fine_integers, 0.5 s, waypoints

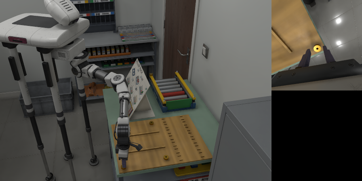R 727 -450 58, -1 0 -100, 27 -96 0, 42. Base. Camera 1137 -1371 1169, -29 79 -54, 94 33 -2
72680,-44973,5845,-31118,-4208,97,4189,0,0,0

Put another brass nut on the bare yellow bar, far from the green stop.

71956,-45292,3310,-31117,-4232,10,4189,-4,5,1
